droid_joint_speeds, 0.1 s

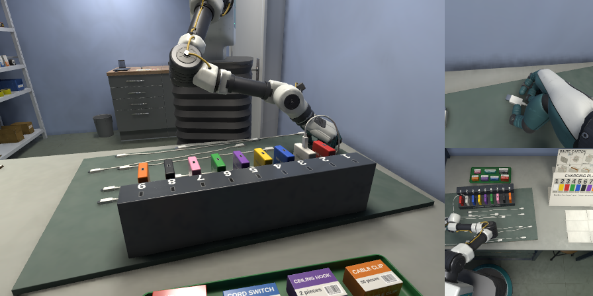R joints -23 49 104 48 -34 34, 381 -403 13, 11 39 -91, 96 -28 0, 11, tips 17 28 107, 18 66 108, 7 44 74, -10 40 66, -22 39 60. Torso joints 436. Base. Camera 157 -1219 347, -12 91 -39, 99 12 -2

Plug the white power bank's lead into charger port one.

[-0.01, -0.02, -0.02, 0.01, 0.01, -0.03, 0.88, 0.000, 0.000, 0.000, 0.000, 0.000, 0.000, 0.000, 0.000, 0.000, 0.000, 0.000, 0.000, 0.000, 0.000, 0.000, 0.000, 0.000, 0.000, 0.00]
